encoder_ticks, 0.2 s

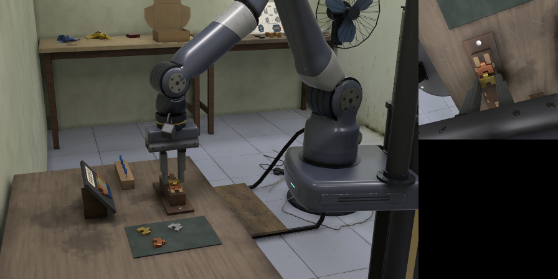R joints -26 39 85 0 57 -78, 479 202 56, -1 -1 -100, 97 24 -1, 26. Torso joints 455. Camera 454 1231 490, -5 -95 -32, -100 6 0
1755,2489,3018,2045,2692,1164,26,455

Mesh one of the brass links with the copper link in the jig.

1755,2491,3019,2045,2689,1165,18,455
